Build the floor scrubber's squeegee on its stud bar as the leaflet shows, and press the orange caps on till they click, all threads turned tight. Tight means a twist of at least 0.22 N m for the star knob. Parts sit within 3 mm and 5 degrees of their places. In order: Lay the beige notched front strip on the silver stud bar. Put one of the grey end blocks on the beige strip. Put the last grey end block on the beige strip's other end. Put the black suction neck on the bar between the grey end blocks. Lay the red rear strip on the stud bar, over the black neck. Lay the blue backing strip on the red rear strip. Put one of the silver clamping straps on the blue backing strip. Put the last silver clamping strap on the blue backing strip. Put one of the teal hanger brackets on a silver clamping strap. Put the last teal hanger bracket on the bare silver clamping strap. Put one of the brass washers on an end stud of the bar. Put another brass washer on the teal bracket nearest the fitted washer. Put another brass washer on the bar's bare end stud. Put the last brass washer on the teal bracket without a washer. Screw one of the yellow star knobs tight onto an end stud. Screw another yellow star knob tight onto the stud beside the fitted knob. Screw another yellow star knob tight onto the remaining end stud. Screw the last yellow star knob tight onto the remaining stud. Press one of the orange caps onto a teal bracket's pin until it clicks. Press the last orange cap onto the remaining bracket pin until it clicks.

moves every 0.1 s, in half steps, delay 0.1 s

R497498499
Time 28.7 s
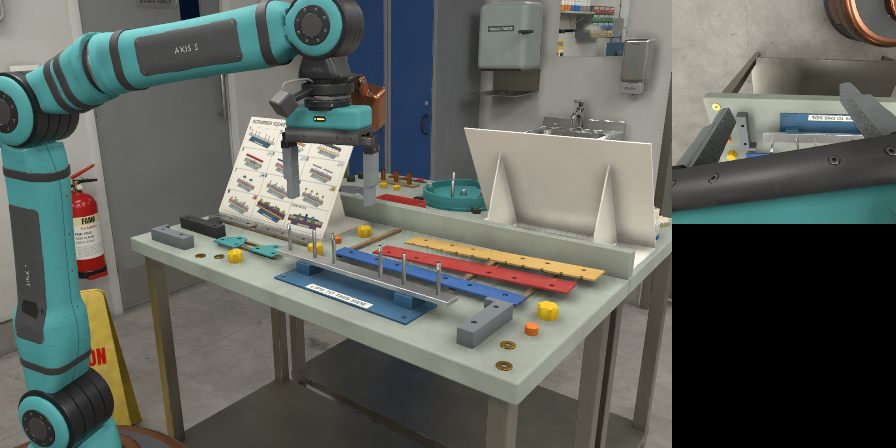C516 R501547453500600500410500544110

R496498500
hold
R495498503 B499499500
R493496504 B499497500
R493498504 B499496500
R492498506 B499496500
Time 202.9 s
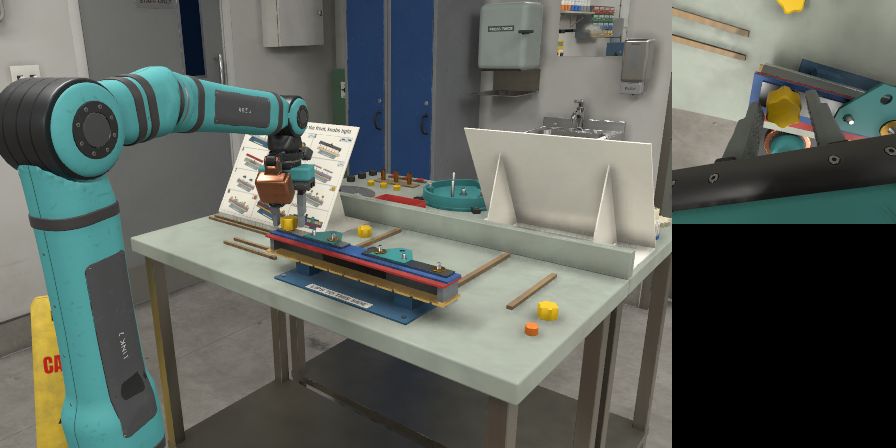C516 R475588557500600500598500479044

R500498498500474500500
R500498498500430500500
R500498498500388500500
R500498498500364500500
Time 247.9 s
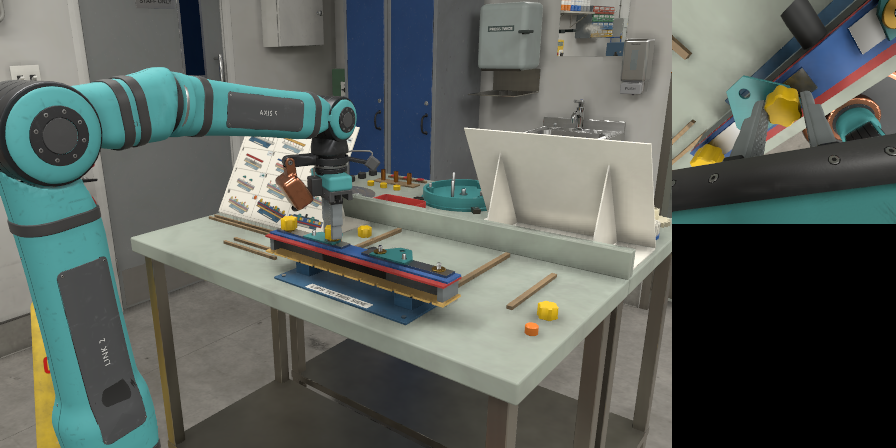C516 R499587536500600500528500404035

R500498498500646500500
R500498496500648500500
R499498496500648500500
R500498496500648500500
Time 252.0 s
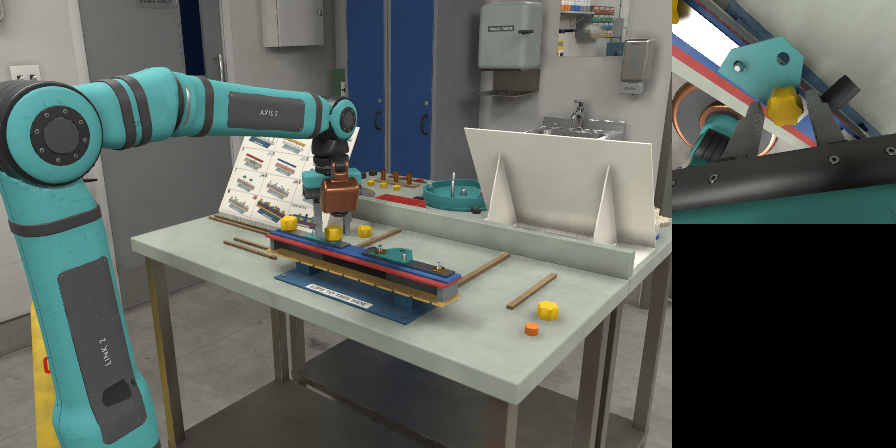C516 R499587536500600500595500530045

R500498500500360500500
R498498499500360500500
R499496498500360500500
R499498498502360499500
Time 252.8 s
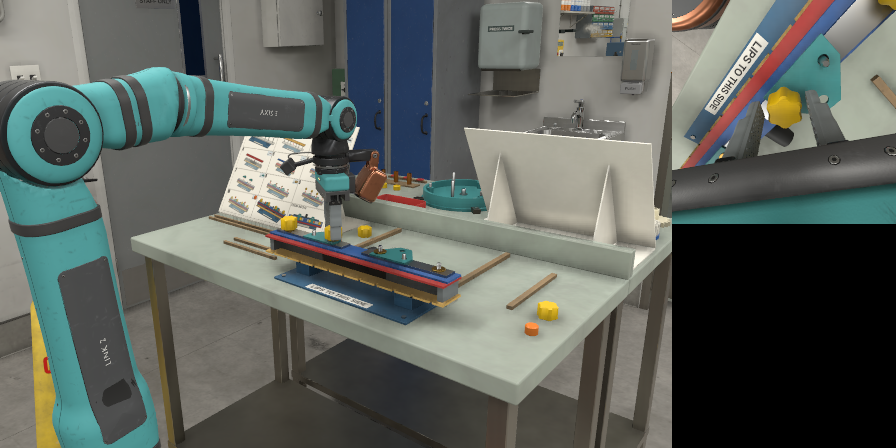C516 R499587536500600500477500597045

R499498497500446500500
hold
R499498499500496500460
R499498499500500500460
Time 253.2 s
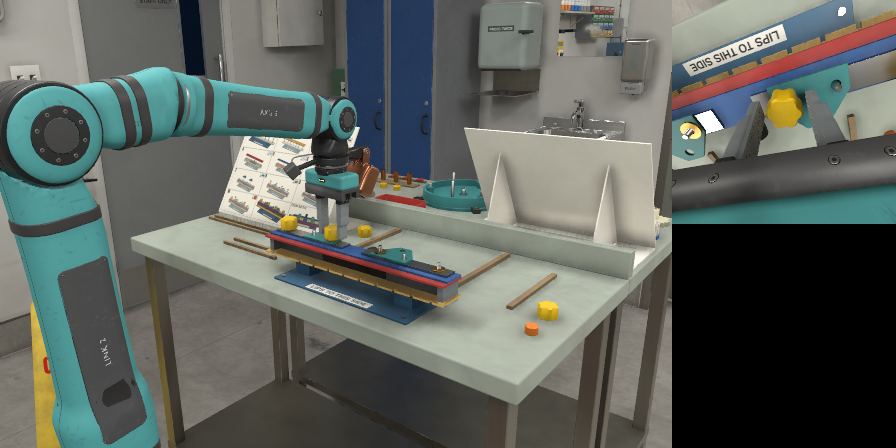C516 R499587536500600500431500573045

R499498499500500500460
R499498499500500500490
R499498499500508500490
R499498499500544500490
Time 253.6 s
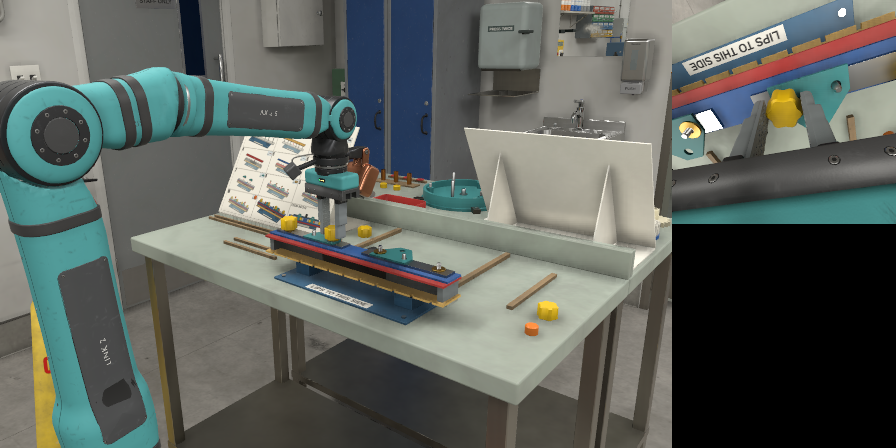C516 R499587536500600500431500572035

R499498499500588500500
R498498499500622500500
R499498497500636500500
R499498497500638500500
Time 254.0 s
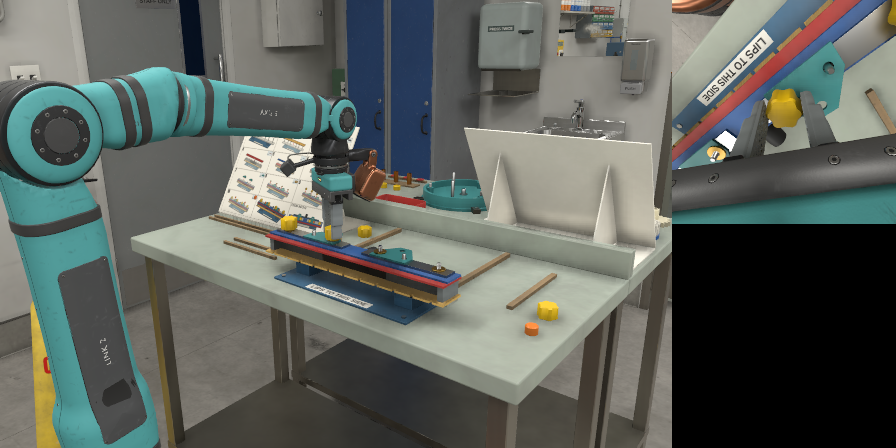C516 R499587536500600500472500596035

R500496498500640500500
R500496496500640500500
R499496496500642500500
R500496496500640500500
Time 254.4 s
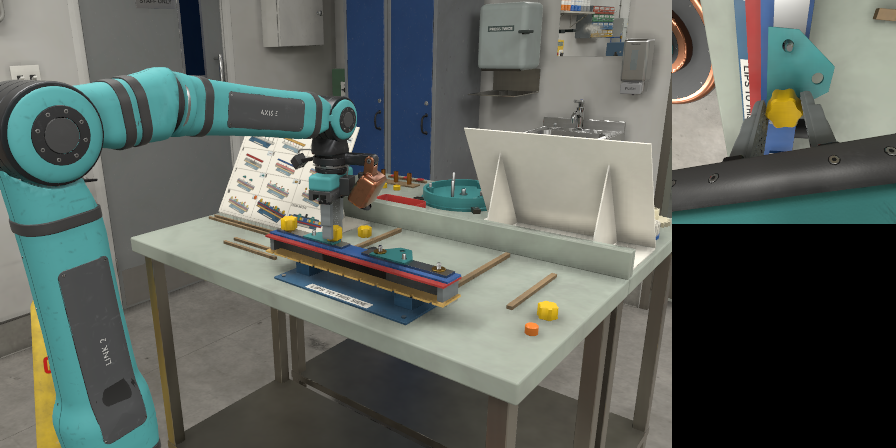C516 R499587536500600500540500592035

R499496496500640500500
R498496496500640500500
R499496494500642500500
R498496495500642500500
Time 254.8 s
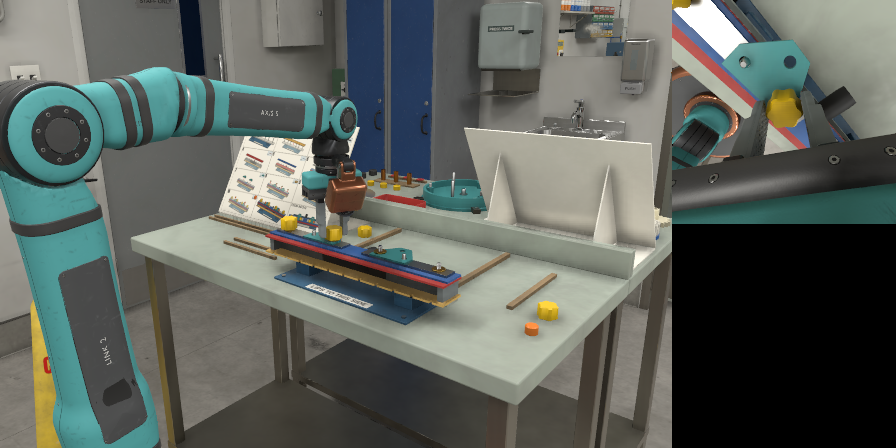C516 R499587536500600500593500536035

R497496493498636500500
R498496494498600500500
hold
hold
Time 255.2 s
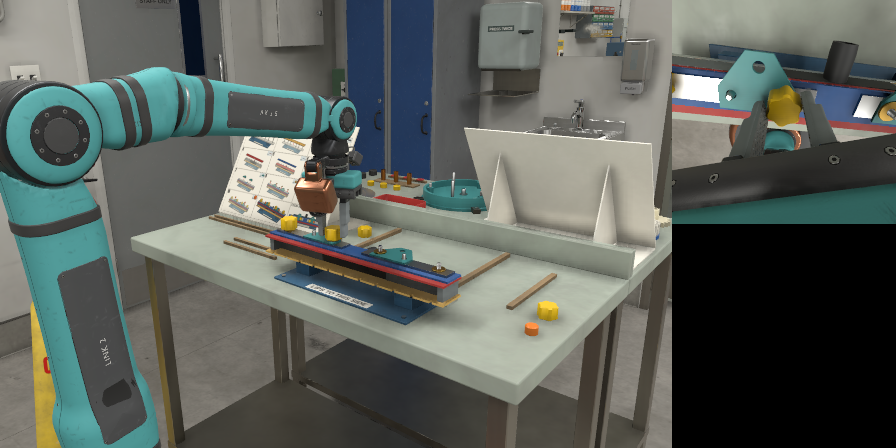C516 R499587535500600500592500460036

hold
hold
hold
R497496499500504500511
hold
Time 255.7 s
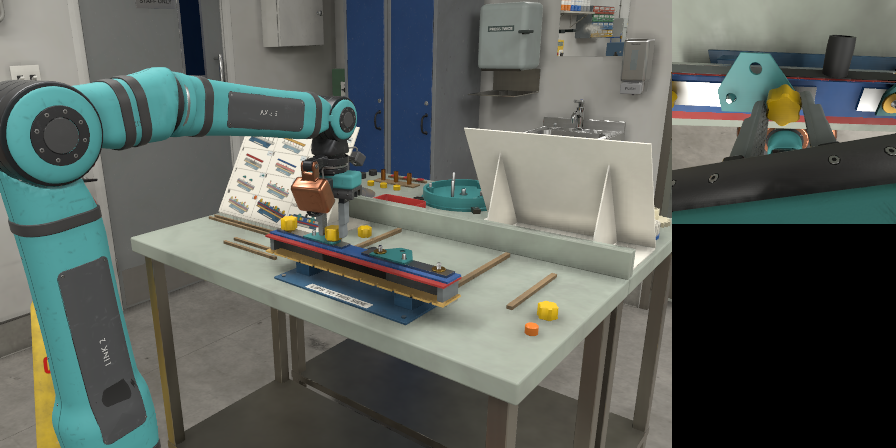C516 R499587535500600500590500457035

hold
R499498498
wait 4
R499500498
hold
hold
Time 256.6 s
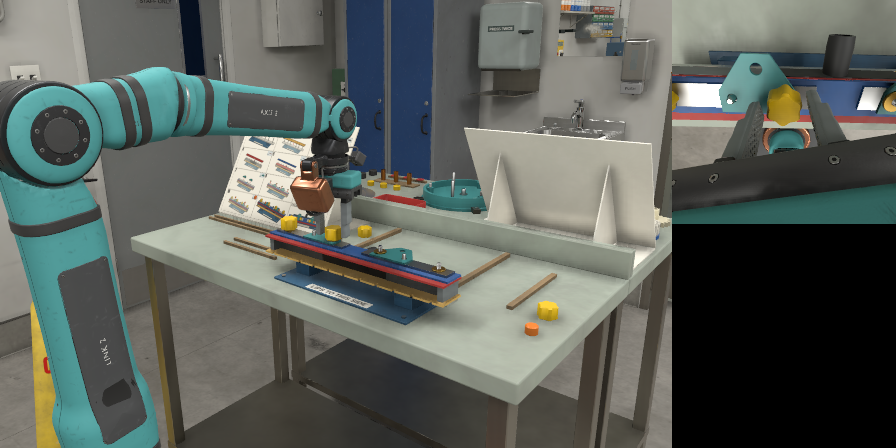C516 R499587536500600500590500455046

hold
R499478498
R499452498
R504416496502494499500
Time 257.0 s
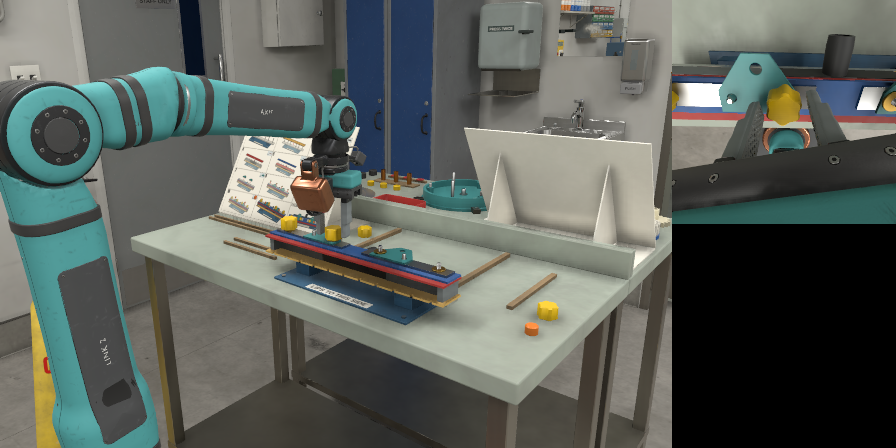C516 R499585536500600500590500455046

R516390492502484499506
R543392479500456500500
R572410465500426500500
R596444453500402500500
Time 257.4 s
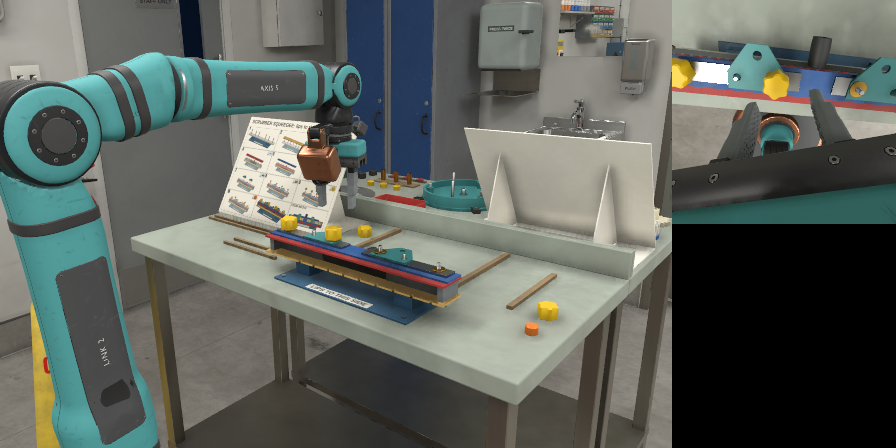C516 R502571534500600500593500463052

R608470448500390500500
R612488444500388500500
R614496444498386498500
R613498443498386498500
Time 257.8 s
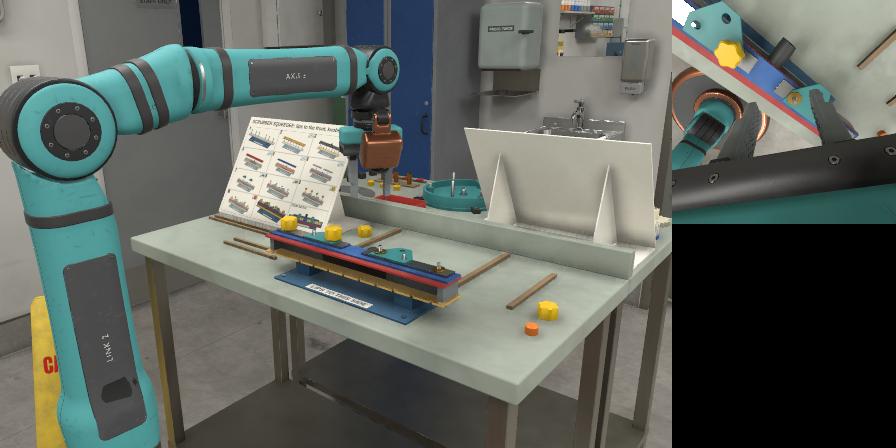C516 R520564526499600501596501527052

R613498444499386497500
R612500444501386498500
R614500445500386500500
R613500444499386499500
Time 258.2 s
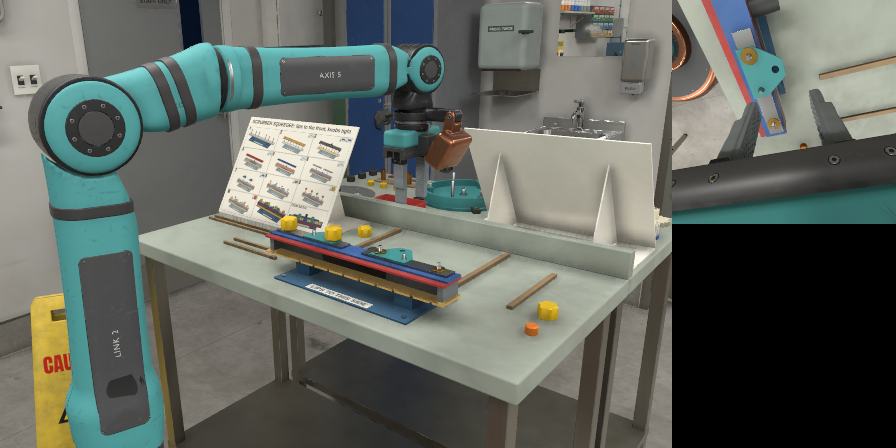C516 R539564517499600500561500579052

R612500445499386498500
R611500445501386497500
R612498445501386498500
R612498444500386498500
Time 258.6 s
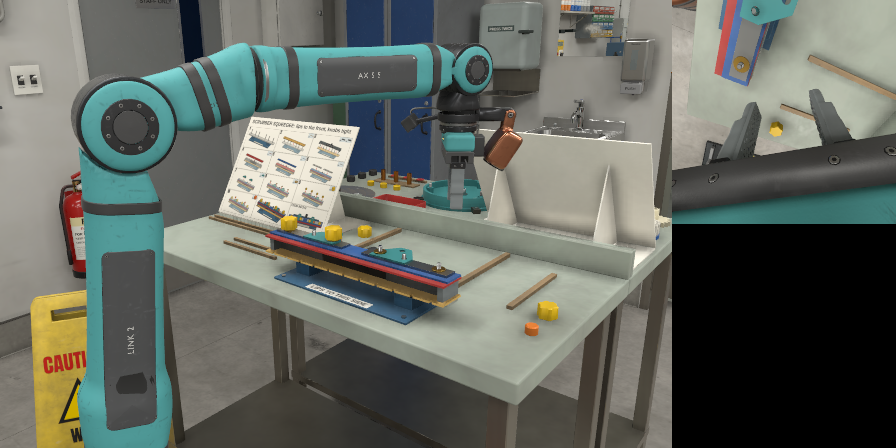C516 R557564508499600500501500600052

R612498444500386498500
R612502447500386498500
R609514446500386500500
R603542449498392499500
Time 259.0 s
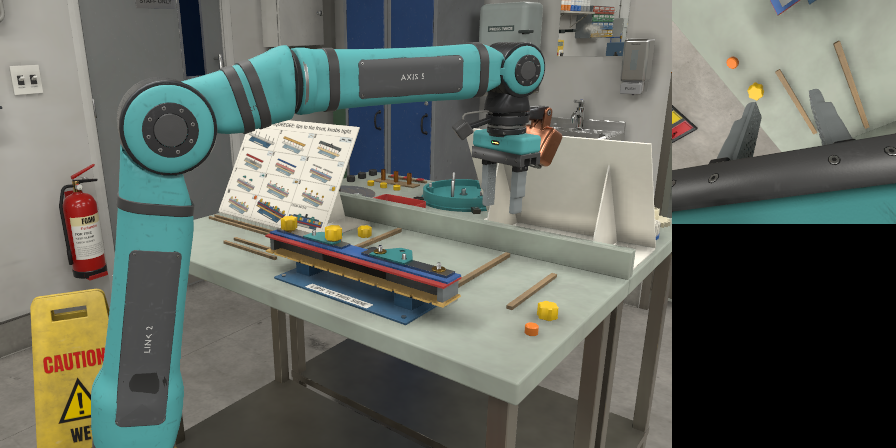C516 R576565500500600500440499580052

R595576453498402499500
R574610464499422498500
R551632473500444500500
R528638485500468500500
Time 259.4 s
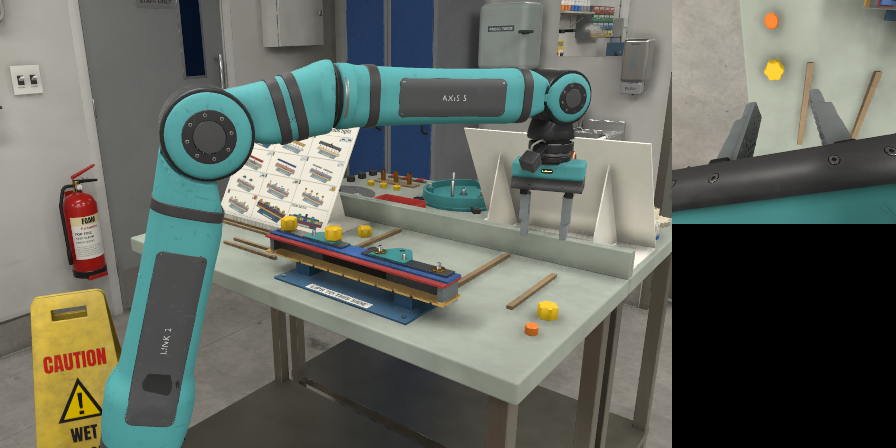C516 R591578493500600500408500539052

R514632491501484497500
R504604494
R499576498
R498540499500500500500
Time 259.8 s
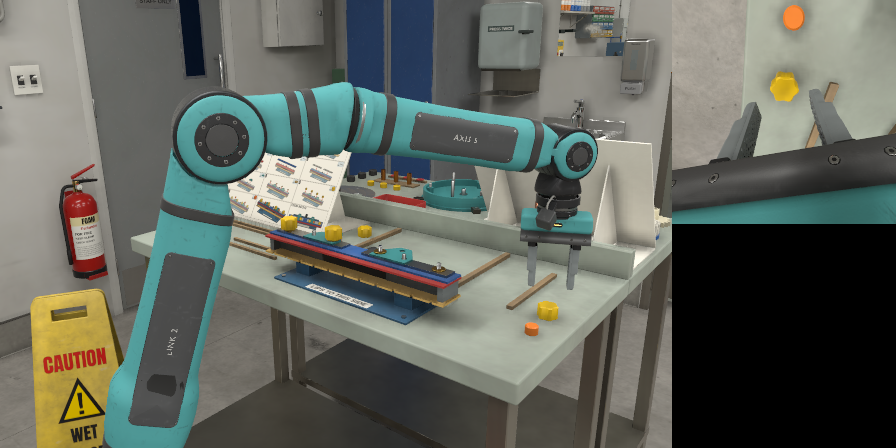C516 R594598491500600500404500529052

hold
hold
R498498499
hold
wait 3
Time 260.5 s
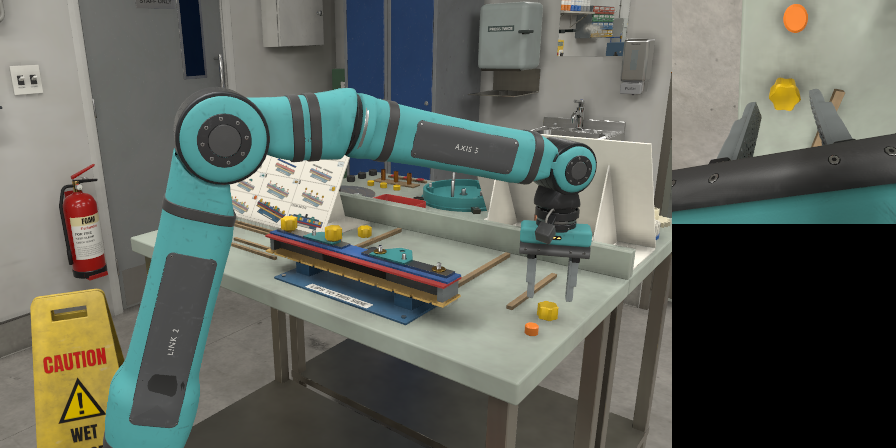C516 R594602491500600500404500529052

R496496501
hold
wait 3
R498512499
R498526499
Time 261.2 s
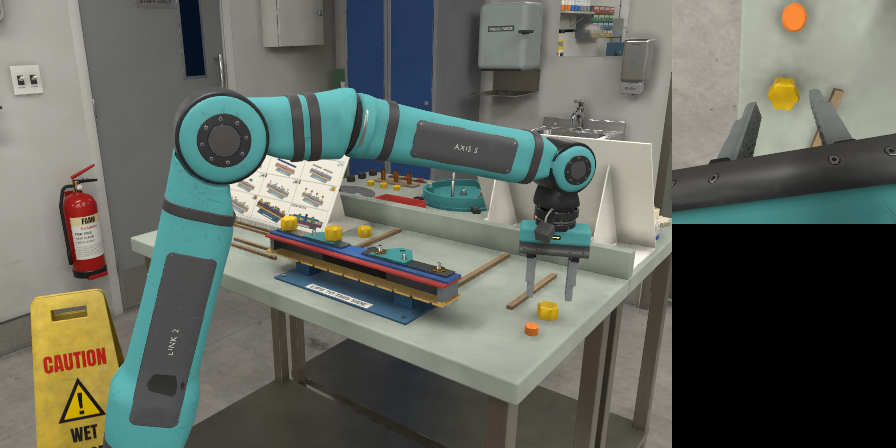C516 R594602491500600500404500529052

R498540499
R498542499
R498532499
R498522501
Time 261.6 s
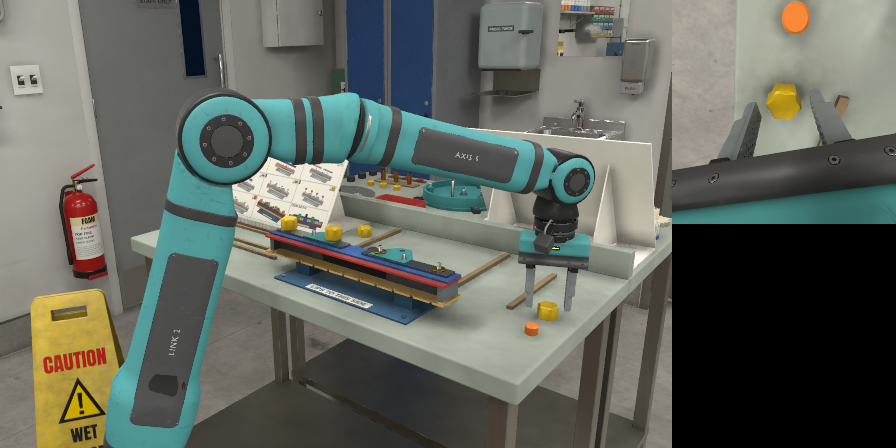C516 R594608491500600500404500529052

hold
hold
hold
R498496499499500498460
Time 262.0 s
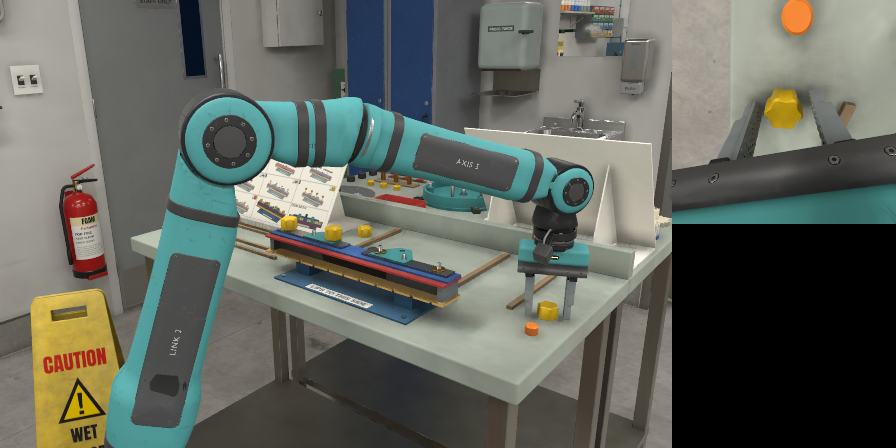C516 R594611491500600500404500529052

R498496499500500500460
R498496499500500500460
R498496499500500500490
R498498499500500500490
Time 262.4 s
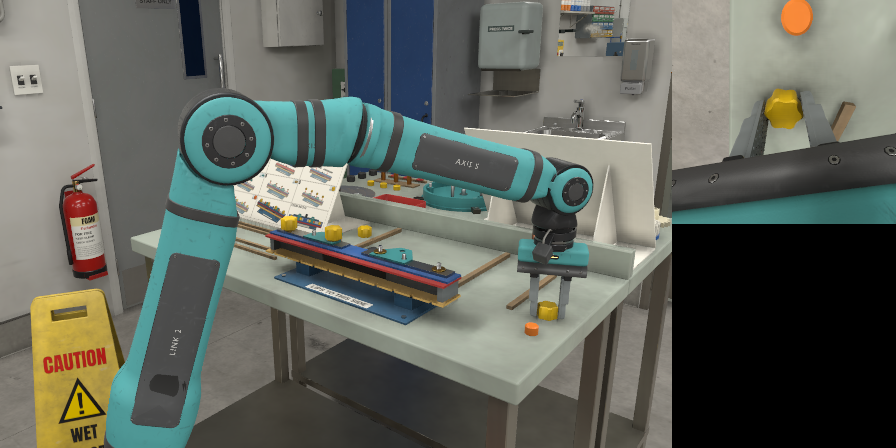C516 R594611491500600500404500529035

R498496499500500500490
hold
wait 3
R498476499
R496450499499498498500
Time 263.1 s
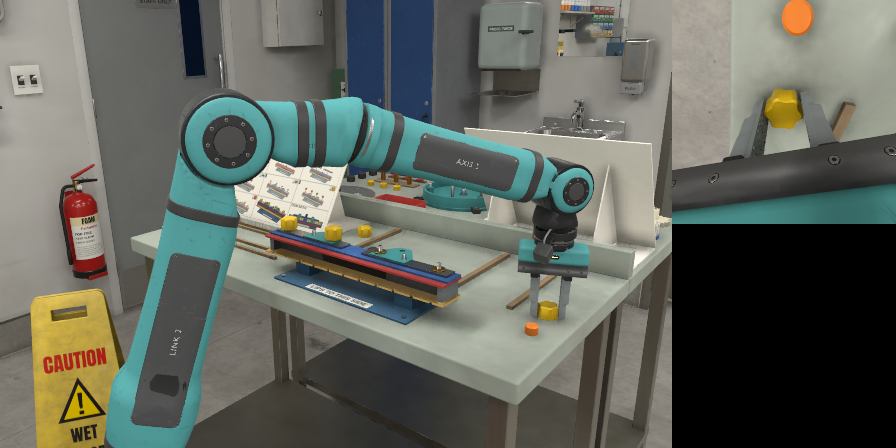C516 R594611491500600500404500529035

R494412500501494498500
R487384500500488500500
R477364500500474500500
R463362502500456500500
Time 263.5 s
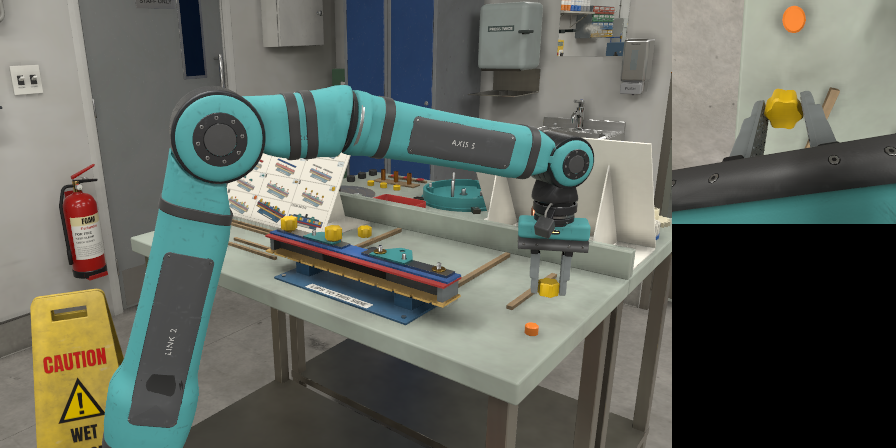C516 R594600491500600500403500526035

R441386504500432500500
R426418504500412500500
R416456506500398502500
R413478506500394502500
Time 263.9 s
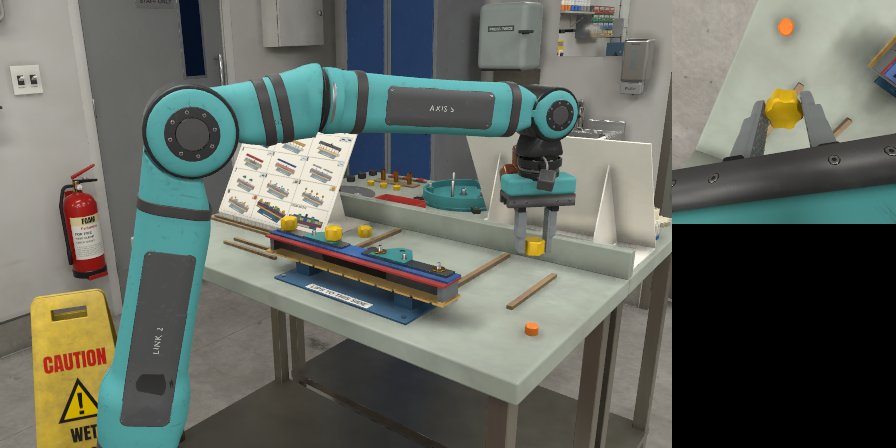C516 R586581492501600500400501494035

R411492505500392502500
R410496506500392500500
R410496504500392500500
R409498504500392500500
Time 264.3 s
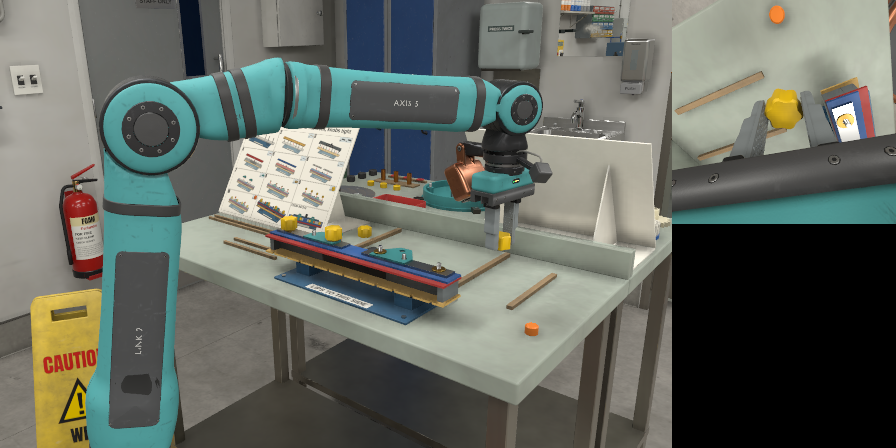C516 R572579493500600500422500438035

R411498506500392500500
R412498506501392502500
R417500506501398502500
R424506505501408502500
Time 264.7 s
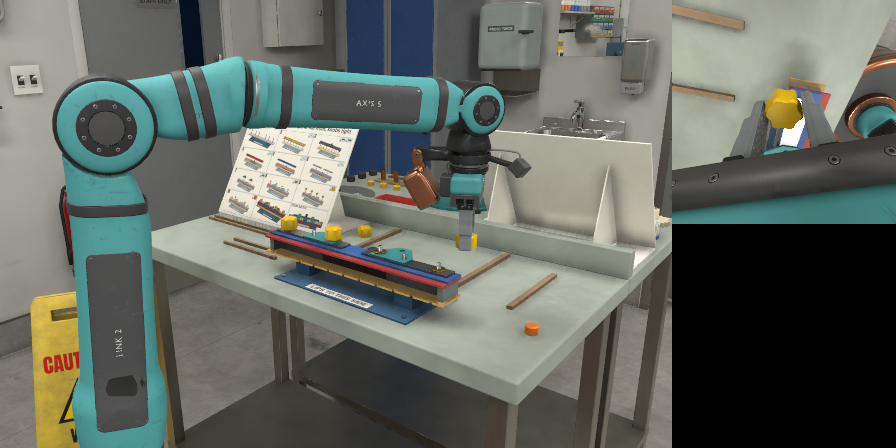C516 R556579494500600500480500402035

R442516504500430500500
R460520502500454500500
R478518500500476500500
R488508500
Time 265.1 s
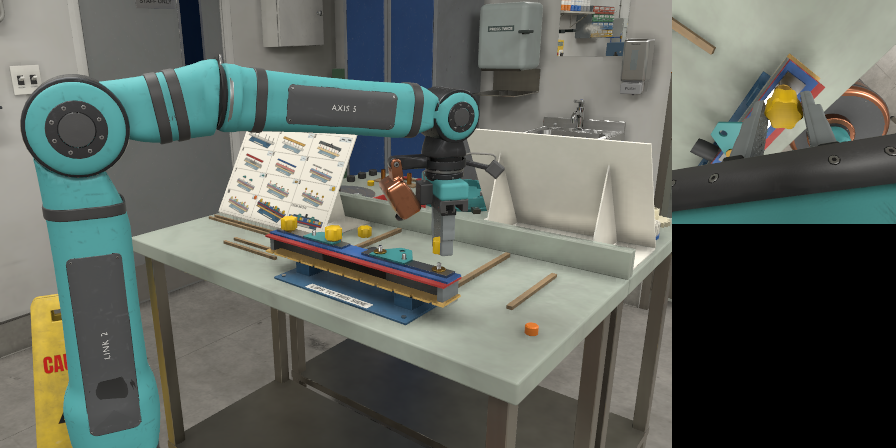C516 R548581495500600501516501401035

hold
hold
hold
R498506500
R498514500
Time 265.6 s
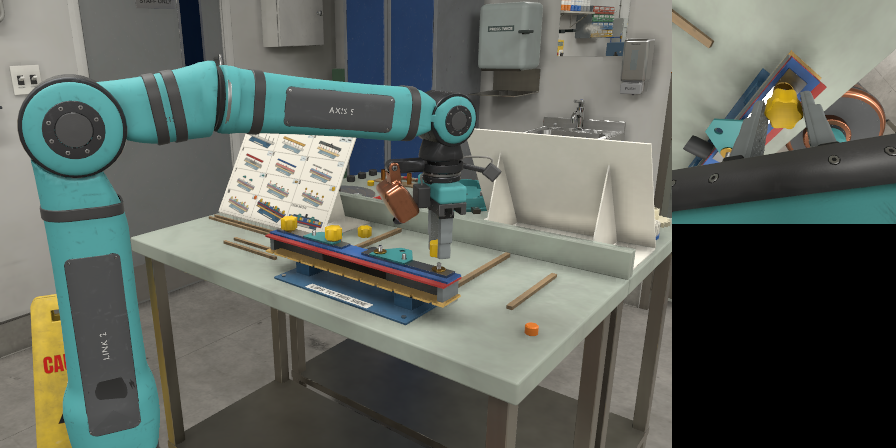C516 R546582495500600501521501402035

R498520500
R498518500
R496516499
R496514497
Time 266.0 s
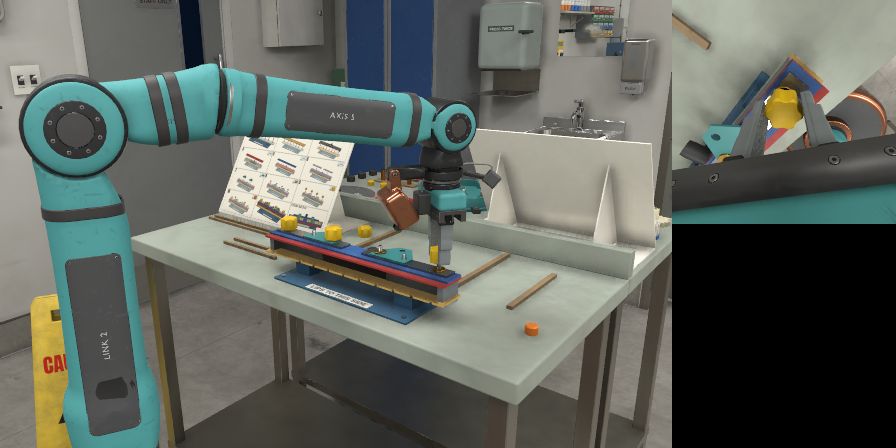C516 R547586495500600501521501402035

R496510497
hold
hold
R498498500500546500500
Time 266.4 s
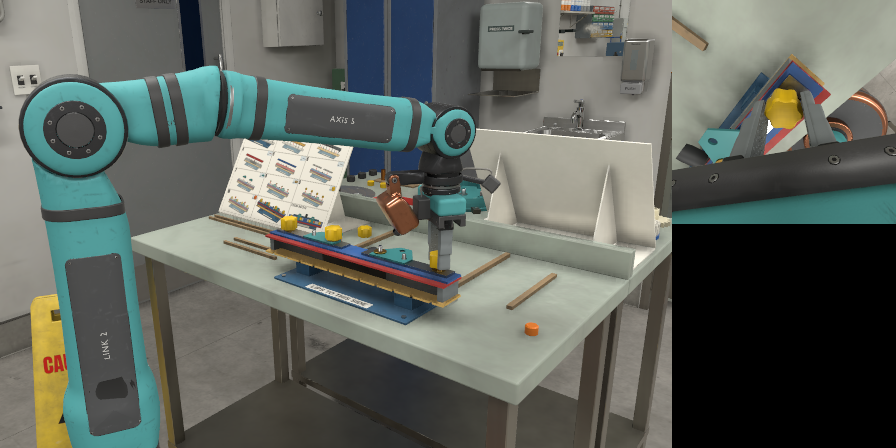C516 R547587495500600501521500402035

R498498500500592500500
R498498500500630500500
R498498500500642500500
R498498498500646500500
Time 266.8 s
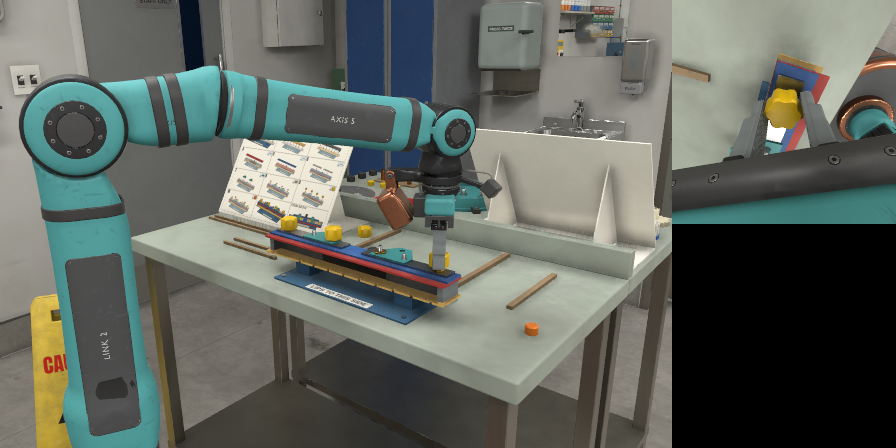C516 R547587495500600500472500404035

R497498499500648500500
R497498499500648500500
R499498499500648500500
R497498498500648500500
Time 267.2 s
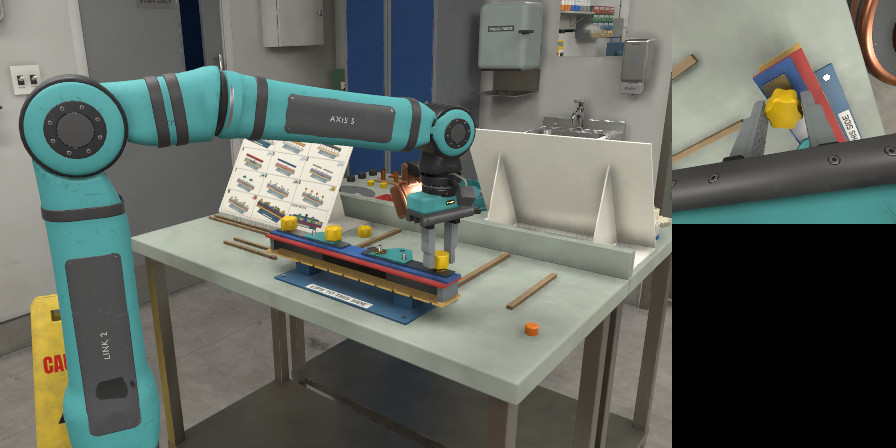C516 R547587495500600500410500456035

R496498499500648500500
R496498499500646500500
R498498498500646500500
R498498499500646500500
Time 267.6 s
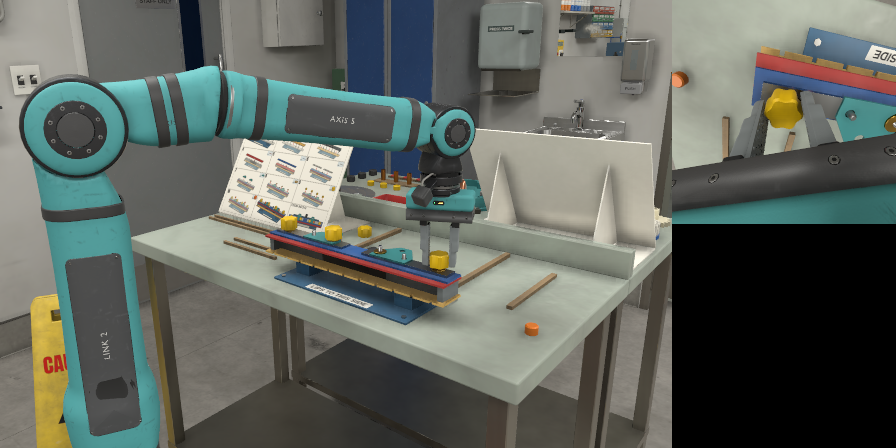C516 R547587495500600500407500537035

R497498499500648500500
R497498500500648500500
R496498499500648500500
R496498498500648500500
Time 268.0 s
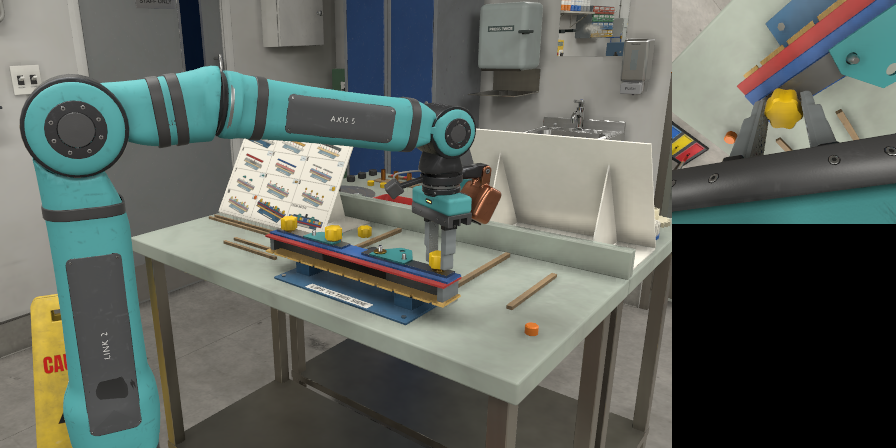C516 R547588495500600500465500594035

R496498499500648500500
R496498500500646500500
R498498498500646500500
R497498499500646500500
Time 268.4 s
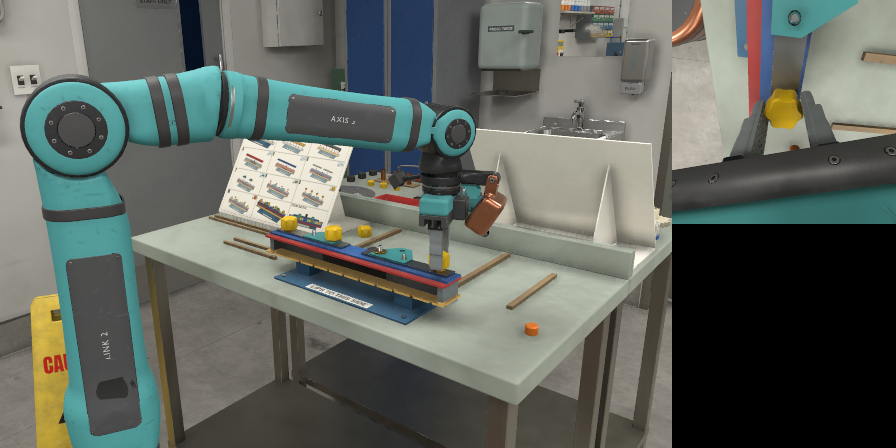C516 R547588495500600500546500589035

R497498499500648500500
R497498500500648500500
R498498499500648500500
R498496499500648500500
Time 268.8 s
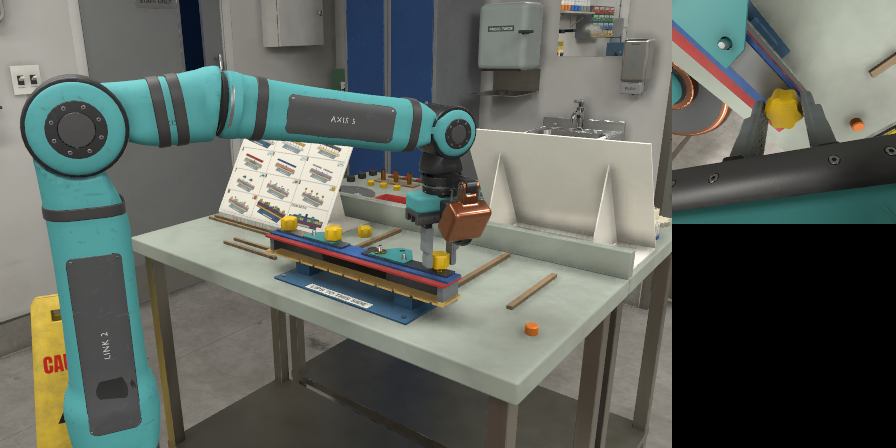C516 R547588495500600500597500525035

R498496500500648500500
R498496500500648500500
R498496499500640500500
R497496499500600500500
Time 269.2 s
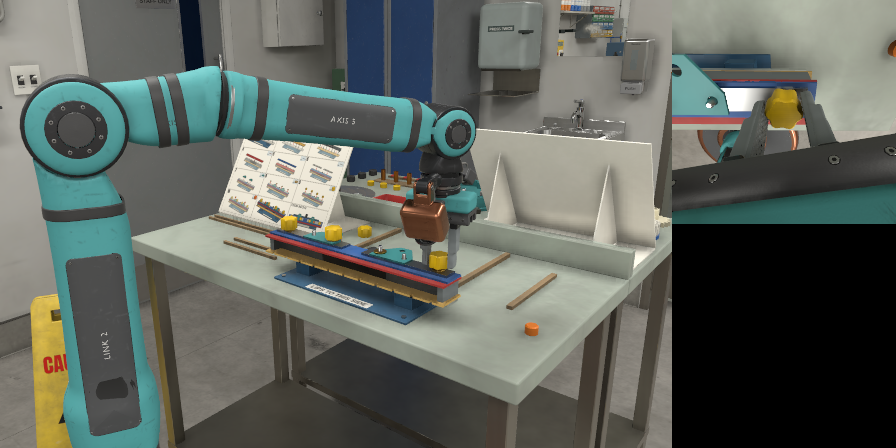C516 R547588495500600500583500445035

R497496500500556500500
hold
hold
hold
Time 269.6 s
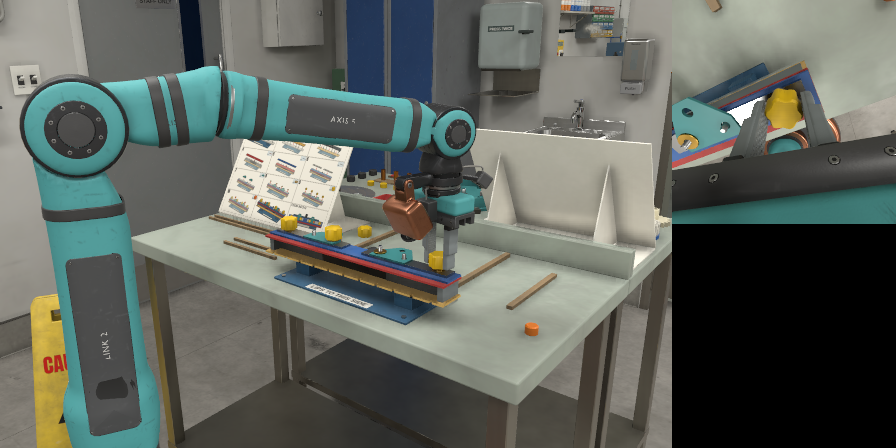C516 R547588495500600500560500420035

hold
R498496499500500500510
R498496499500500500509
hold
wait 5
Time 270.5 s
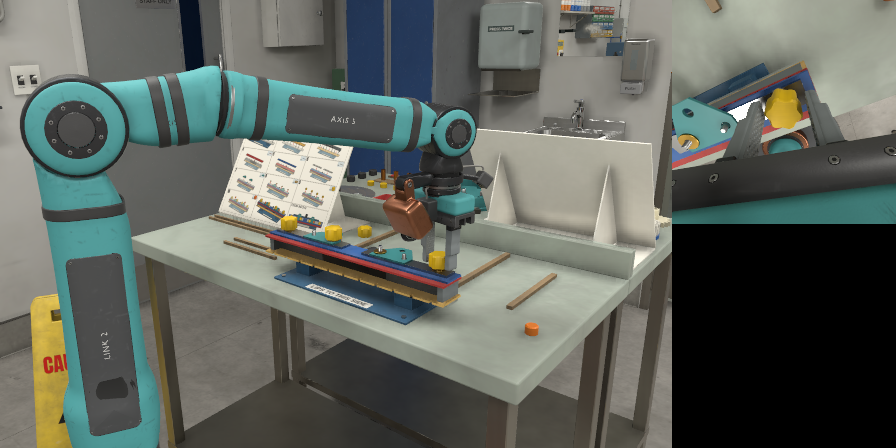C516 R547587495500600500560500420044

R496498499500474500500
R496498499500430500500
R496498499500388500500
R497498500500364500500
R497498500500356500500
